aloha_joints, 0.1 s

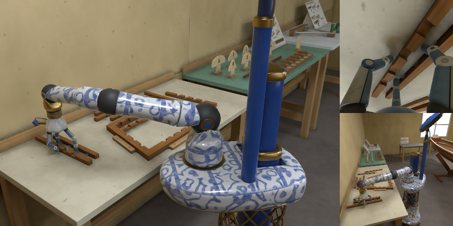R joints 4 76 -64 50 62 81 88, 624 -274 23, 0 0 -100, -72 -70 0, 84, tips 0 -15 146, 58 34 147, -59 34 147. Torso joints 541. Base. Camera 362 1112 791, -14 -90 -42, -99 16 -1
[0.067, 1.319, -1.124, 0.875, 1.083, 1.411, 1.528, 0.59, 0.000, -0.015, 0.146, 0.058, 0.034, 0.147, -0.059, 0.034, 0.147, 0.541, 0.000, 0.000, 0.000]

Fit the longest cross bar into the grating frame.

[0.065, 1.326, -1.116, 0.883, 1.086, 1.395, 1.524, 0.59, 0.000, -0.015, 0.146, 0.058, 0.034, 0.147, -0.059, 0.034, 0.146, 0.542, 0.000, 0.000, 0.000]
